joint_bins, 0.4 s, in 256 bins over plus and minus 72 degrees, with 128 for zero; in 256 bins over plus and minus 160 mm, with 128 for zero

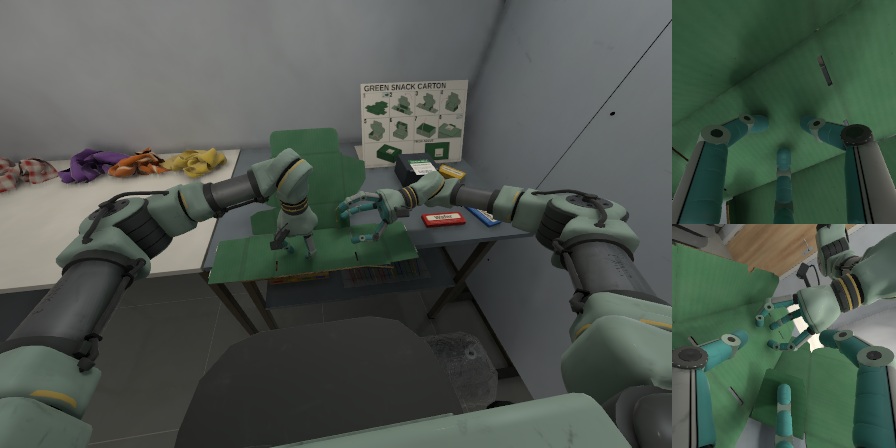R joints 76 46 -96 81 -32 71 118, 508 -101 885, -14 97 -22, 84 23 49, 88, tips 0 -53 147, 46 26 146, -44 26 146. L joints 79 16 -81 95 -141 119 126, 488 27 817, 0 0 -100, 0 100 0, 43, tips 0 29 147, 25 -14 146, -26 -15 146. Torso joints 266. Base. Head -8 46. Camera 104 -12 1303, 69 -10 -72, -14 -99 0

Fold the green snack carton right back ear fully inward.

129 135 128 129 126 135 125 160 128 128 128 128 128 128 128 128 128 128 128 128 128 128 128 128 104 128 129 128 129 127 128 127 128 129 128 128 128 128 128 128
